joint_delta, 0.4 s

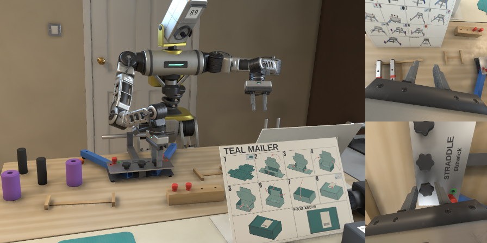R joints 39 15 -26 84 30 -112 105, 496 -185 62, 0 0 -100, -98 -18 0, 43. L joints 77 77 -70 126 72 -69 36, 457 275 253, 57 -15 -81, -26 -97 -1, 36. Torso joints 418. Base. Camera 1925 -550 670, -91 30 -28, 30 95 4

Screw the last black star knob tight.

R540564401500607545046500 B500500500
